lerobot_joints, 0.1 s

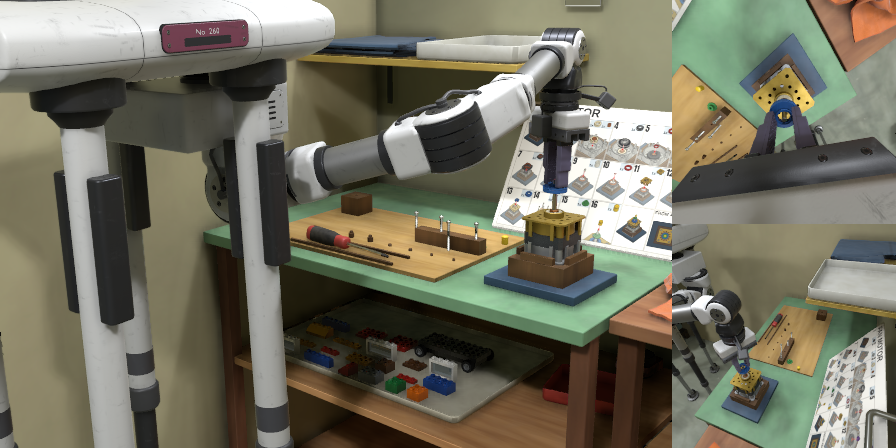R joints 83 105 -76 86 -76 105 -144, 665 -329 975, -1 0 -100, -48 -88 0, 23. Torso joints 520. Base. Camera -696 -983 1309, 73 62 -27, 64 -77 -2
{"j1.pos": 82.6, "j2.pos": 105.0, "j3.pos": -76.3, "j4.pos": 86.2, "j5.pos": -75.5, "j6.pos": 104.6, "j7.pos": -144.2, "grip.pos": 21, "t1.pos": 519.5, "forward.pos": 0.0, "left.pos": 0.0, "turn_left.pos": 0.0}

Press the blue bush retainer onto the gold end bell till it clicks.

{"j1.pos": 82.7, "j2.pos": 104.6, "j3.pos": -76.6, "j4.pos": 86.7, "j5.pos": -75.8, "j6.pos": 104.1, "j7.pos": -144.0, "grip.pos": 14, "t1.pos": 519.5, "forward.pos": -0.1, "left.pos": -0.2, "turn_left.pos": 0.0}
